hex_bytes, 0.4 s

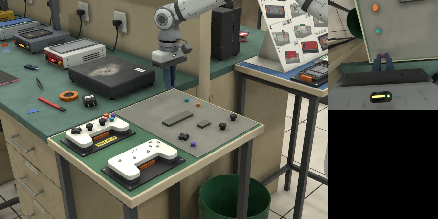R 5 527 1255, 0 100 0, -74 0 -67, 12. Camera 569, -1 44 90, 100 3 0

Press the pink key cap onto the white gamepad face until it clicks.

B04BC76ED800800800F07
